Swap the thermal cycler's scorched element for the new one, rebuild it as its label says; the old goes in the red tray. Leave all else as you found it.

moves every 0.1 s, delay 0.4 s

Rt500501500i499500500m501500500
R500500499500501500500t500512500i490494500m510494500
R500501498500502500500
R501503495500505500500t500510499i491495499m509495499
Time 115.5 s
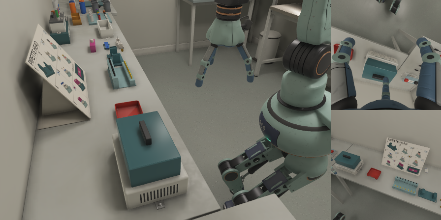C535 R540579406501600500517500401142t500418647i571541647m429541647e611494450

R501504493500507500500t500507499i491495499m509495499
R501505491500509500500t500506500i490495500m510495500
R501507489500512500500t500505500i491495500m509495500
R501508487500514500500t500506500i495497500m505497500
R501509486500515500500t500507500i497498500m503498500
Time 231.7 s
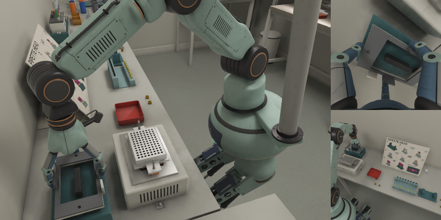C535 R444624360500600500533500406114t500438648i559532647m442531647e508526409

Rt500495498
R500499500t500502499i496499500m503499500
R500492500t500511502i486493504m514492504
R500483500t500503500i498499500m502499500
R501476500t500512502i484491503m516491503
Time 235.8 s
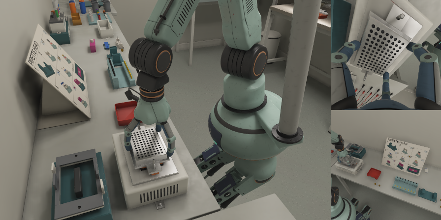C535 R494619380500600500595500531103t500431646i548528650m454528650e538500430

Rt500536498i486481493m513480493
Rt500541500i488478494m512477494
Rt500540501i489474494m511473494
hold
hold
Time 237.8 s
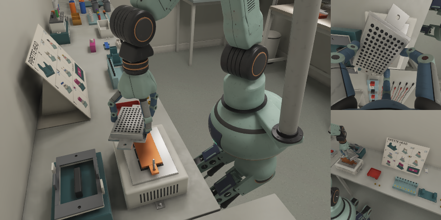C535 R481602384501600500597499474086t500430646i534523646m465523646e540498434

R470499510501541501500
R469499510501541501500
R469499510500541501500
R469499510500541500500
R469501511500541500500
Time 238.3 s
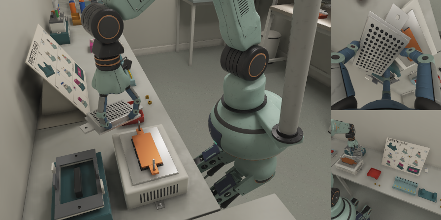C535 R464603389500600500550499414086t500430646i534523646m465523646e531502431

R469503510501541501500
R469505510501541501500
R469506510500541501500
R470507510500541501500
R471511510500540500500
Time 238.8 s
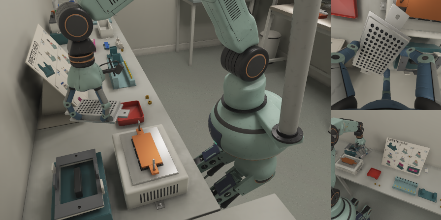C535 R447604395501600500475500403086t500430646i534523646m465523646e520508429

R474524509500535500500
R479537507500528501500
R485545505501520501500
R490550503501514500500
R494548501500508500500
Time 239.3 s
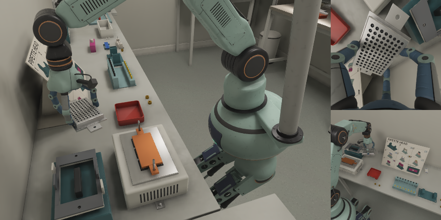C535 R431612400501600499416500446086t500430646i534523646m465523646e508518428

R497540501500504500500
R499528501500502500500
R500514500
R501505500
hold
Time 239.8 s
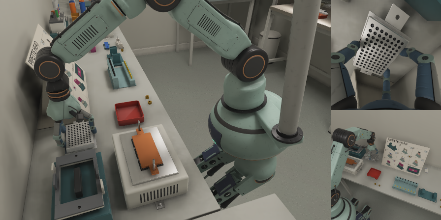C535 R426638402500600500405500469086t500430646i534523646m465523646e497530425

hold
hold
Rt500490500i519511500m483510500
Rt500492501i529517498m471517497
Ri529517497m471517497
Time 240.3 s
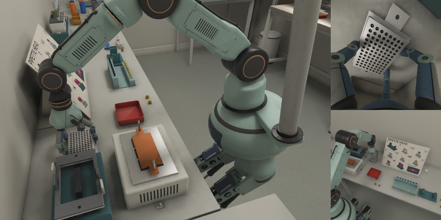C535 R426641402501600500405501469086t500430646i534523646m465523646e495532425

R500501500t500489498i516509497m483509497
Rt500496499i498497500m502497500
Rt500502500i491492502m510492502
Rt500506501i491492502m510492502
Rm506495502
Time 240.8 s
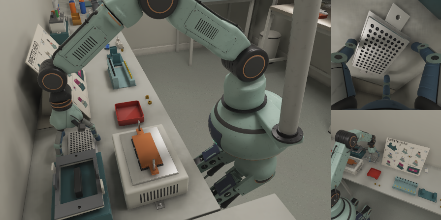C535 R426642402500600500405500469136t500420646i562539644m437539644e495532425

Ri497497501
Rt500501500
hold
hold
R500492500t500506500i509505500m491505500
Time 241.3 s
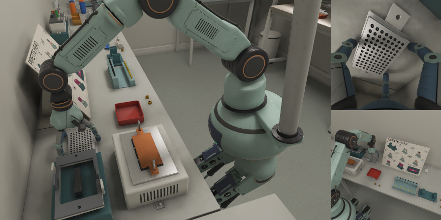C535 R426642402500600500405500469117t500423647i553531646m447531647e495532425

R500482500
R504471499
R509463497
R515456495
R520453493
R528455491
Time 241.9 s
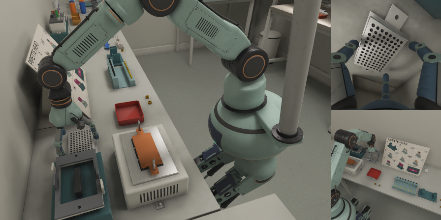C535 R426637402500600500405500469123t500429647i559534647m440535647e498528426

R534462490
R542472487
R547482485
R551489483
R552493483
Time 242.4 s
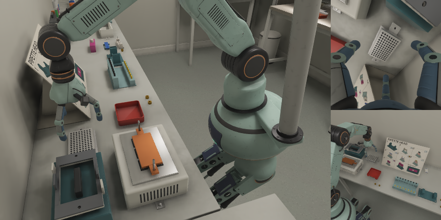C535 R437613398499600500405499469125t500429647i560535647m439535647e513513428

R551496483
R552498483
R552499483
R551501484
R546507485
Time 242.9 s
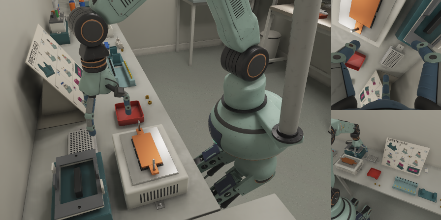C535 R463605390499600500405499469125t500429647i560535647m439535647e532502431

R539514487
R522520492
R507525497
R500524499
R500520500
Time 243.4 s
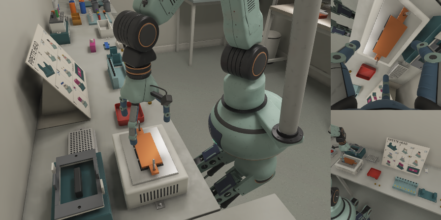C535 R491606381499600500405500469125t500429647i560535647m439535647e542498434

R500511500
R500504500
hold
hold
Rt500510500i506503501m494503501
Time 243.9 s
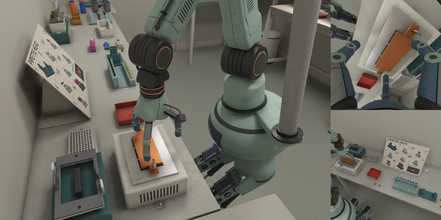C535 R494618380500600500405500469125t500429647i560535647m439535647e538499430

Rt500534500i509505499m491505499
Rt500540501i510506498m490506498
Rt500534500i509505497m491505497
Rt500522499
Rm497502499
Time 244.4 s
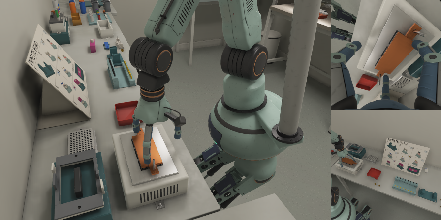C535 R494618380500600500405500469124t500443647i566538647m433538647e538499430

hold
hold
hold
R500507500
R500514501
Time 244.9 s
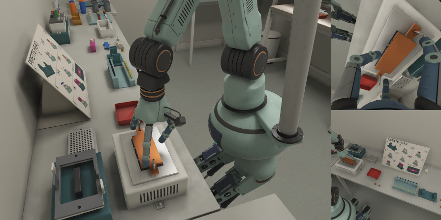C535 R494618380500600500405500469112t500481647i575543644m425544644e538499430

R500514500
R500510500
R500505500
hold
hold
